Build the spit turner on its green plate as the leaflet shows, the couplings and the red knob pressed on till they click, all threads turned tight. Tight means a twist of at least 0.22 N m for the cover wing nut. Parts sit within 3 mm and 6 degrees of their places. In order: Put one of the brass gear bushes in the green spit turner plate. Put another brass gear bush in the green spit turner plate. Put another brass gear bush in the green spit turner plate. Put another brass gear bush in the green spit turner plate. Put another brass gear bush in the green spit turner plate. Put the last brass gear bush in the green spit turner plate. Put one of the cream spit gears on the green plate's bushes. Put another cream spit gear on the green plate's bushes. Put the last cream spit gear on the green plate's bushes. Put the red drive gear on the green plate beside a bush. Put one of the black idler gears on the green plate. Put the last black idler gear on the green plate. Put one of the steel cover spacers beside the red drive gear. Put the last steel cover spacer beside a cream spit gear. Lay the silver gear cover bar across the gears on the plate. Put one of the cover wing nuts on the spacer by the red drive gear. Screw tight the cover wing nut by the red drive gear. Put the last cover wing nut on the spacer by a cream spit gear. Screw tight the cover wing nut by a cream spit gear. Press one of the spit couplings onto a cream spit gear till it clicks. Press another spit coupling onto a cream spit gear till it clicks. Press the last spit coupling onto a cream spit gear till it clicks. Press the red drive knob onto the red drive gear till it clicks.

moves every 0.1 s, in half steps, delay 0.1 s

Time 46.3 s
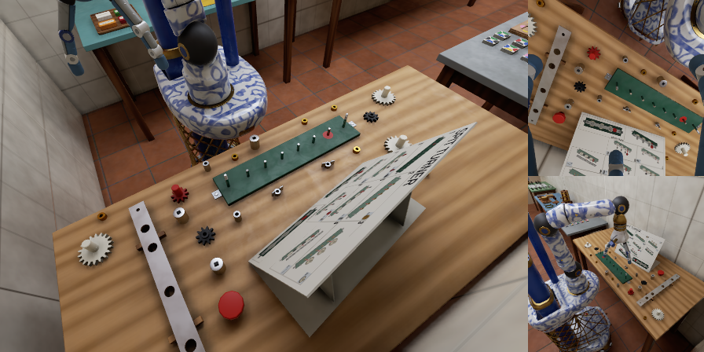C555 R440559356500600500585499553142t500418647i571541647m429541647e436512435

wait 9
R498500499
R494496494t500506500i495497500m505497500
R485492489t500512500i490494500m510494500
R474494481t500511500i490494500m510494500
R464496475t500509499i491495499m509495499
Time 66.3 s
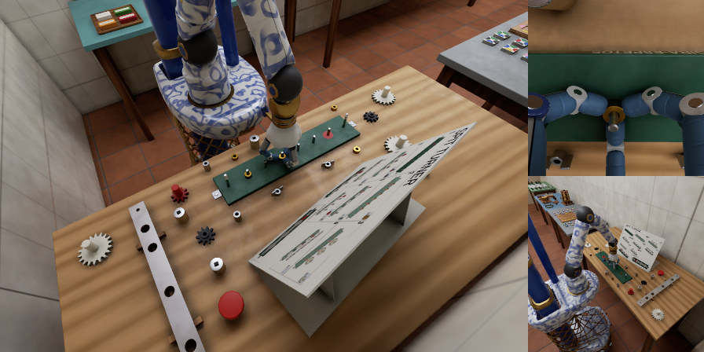C555 R510646361500600500600500501015t500483632i513507632m488506632e478519400

Rt500498500i501501500m499501500
Rt500498500i502501500m498501500
R500496500t500497500i503502500m497501500
R500482500t500492500i508505500m491505500
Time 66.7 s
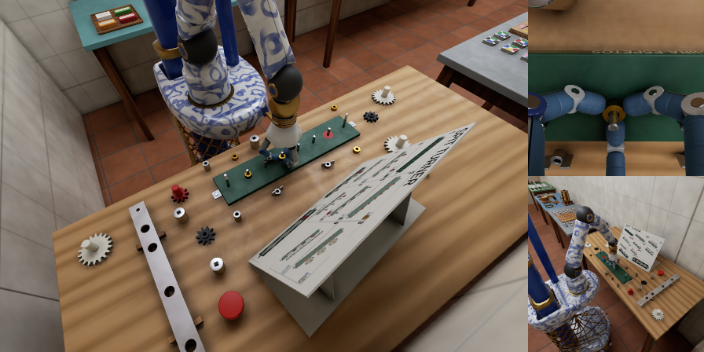C555 R510646361500600500600500501019t500480632i515508632m487507633e478519400

R498466499500504500500i508505500m490506500
R490448497500514500500
R476438493500524500500m496503500
R449444484502534501500
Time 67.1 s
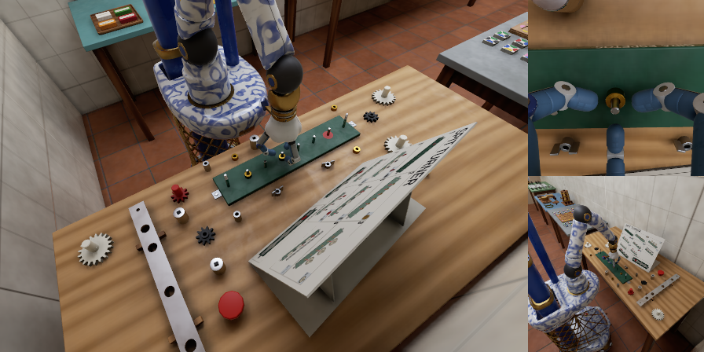C555 R509639361500600499600500497036t500473632i522513632m477512633e475517404

R426462476502540501500
R425482473500536500500
R437494477500528500500
R455500486502518501500
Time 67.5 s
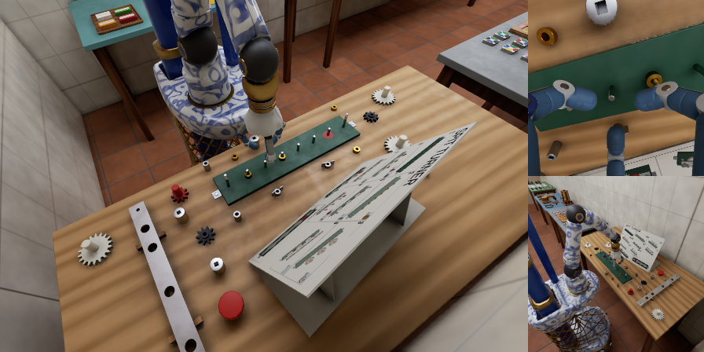C555 R496630357501600500596499471039t500472632i523513632m476514633e466513409

R471500490501510503500
R487500495499504502500
R496500500
hold
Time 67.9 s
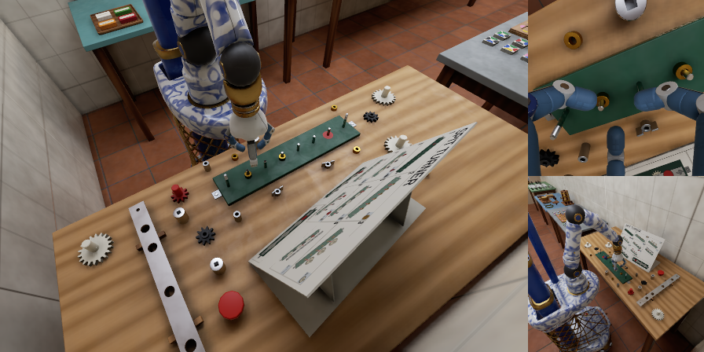C555 R489630355500600500592500462039t500472632i523513632m476514633e464513409

R500500500
B500501500
B501507499
B503519497
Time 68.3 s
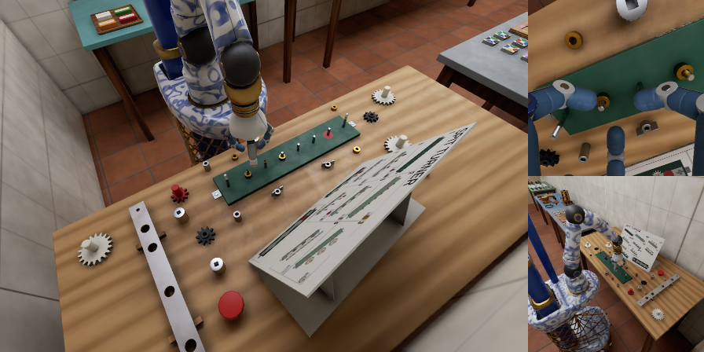C555 R489630355500600500593500462039t500472632i523513632m476514633e464513409

B505532495
B506540494
B506543493
B506541493
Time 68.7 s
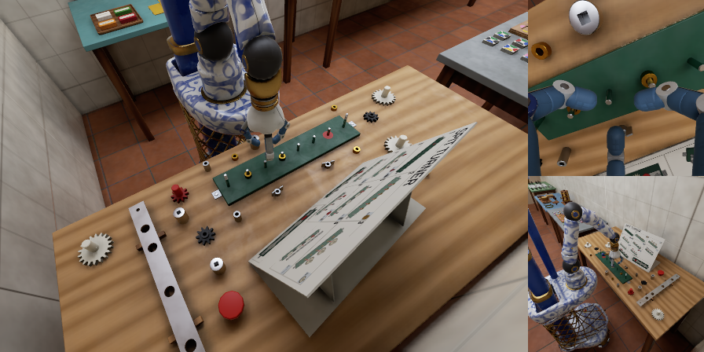C555 R501630360500600500592500461039t500472632i523513632m476514633e475513414

B505533495
B503520497
hold
hold
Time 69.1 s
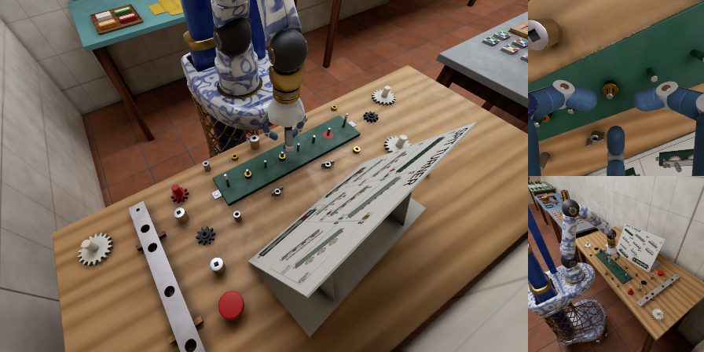C555 R511630364500600500591500459039t500472632i523513632m476514633e488513420

hold
hold
hold
hold
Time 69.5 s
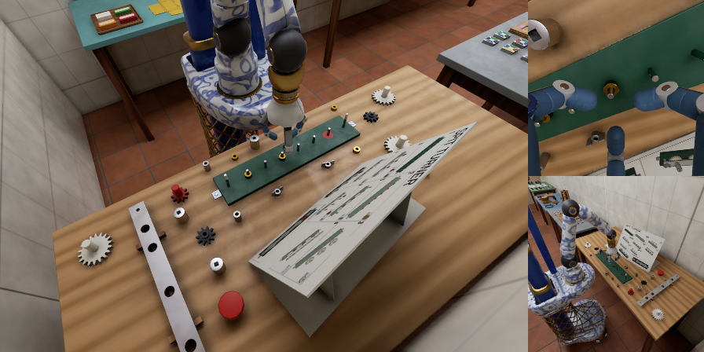C555 R511630364500600500591500459039t500472632i523513632m476514633e488513420

R486496501500504500500
R467492502500510500500
R446492501500520500500
R428496500500528500500
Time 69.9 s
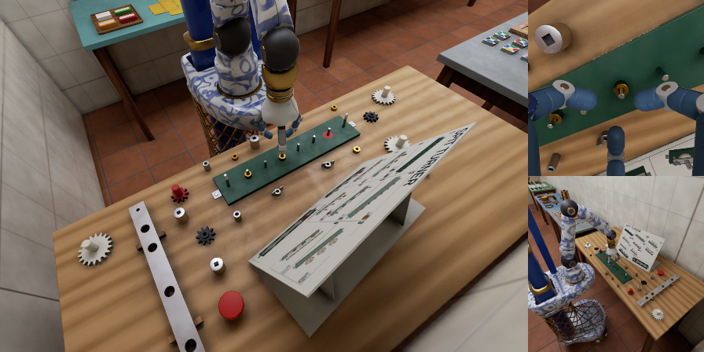C555 R506629365500600500589500455039t500472632i523513632m476514633e486513421

R407500502500538500500
R394506504500546500500
R399522504501546503500
R411540502501544503500
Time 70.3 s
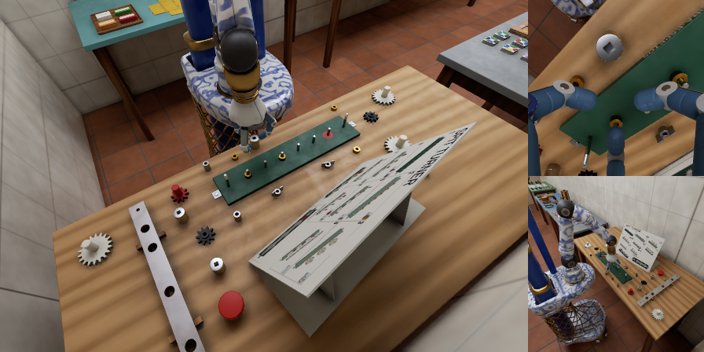C555 R486630365501600500572499430039t500472632i523513632m476514633e481511424

R438552499501534503500
R465556501499526502500
R486546501499516502500
R495530501500508500500
